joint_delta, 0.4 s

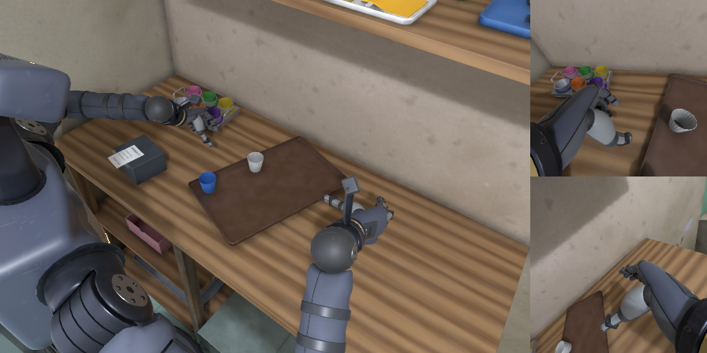R joints 33 60 -16 121 -126 61 -78, 575 -253 267, 45 76 -47, 81 -57 -14, 96, tips 15 -12 123, 21 106 124, 4 106 125, -13 107 122, -28 104 102. L joints 42 64 -50 121 30 -73 108, 556 287 96, 36 -36 -86, -72 -70 -1, 40, tips 15 -9 125, 15 -85 126, 6 -43 74, -10 -40 66, -22 -39 59. Torso joints 683. Base. Camera 92 -531 863, 45 53 -71, 78 -62 3

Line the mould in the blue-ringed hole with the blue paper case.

L478498483620507501453500t500500500i500500500m500500499l500500500 B500500500
